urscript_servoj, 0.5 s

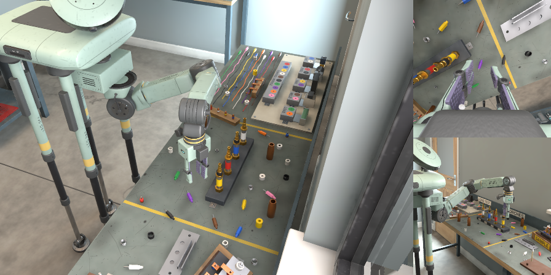R joints -20 113 75 92 66 103 131, 655 -248 1018, 0 1 -100, -47 -88 -1, 36. Torso joints 602. Base. Camera 1010 -986 1854, -30 70 -64, 92 40 0
servoj([-0.3537, 1.9765, 1.3163, 1.5985, 1.1518, 1.8007, 2.2829])
rq_move(178)
set_torso([0.602])
set_base([0.000, 0.000, 0.0000])

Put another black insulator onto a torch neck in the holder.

servoj([-0.1485, 1.9153, 1.4140, 1.6449, 1.2142, 1.6911, 2.2699])
set_base([0.000, 0.000, 0.0003])
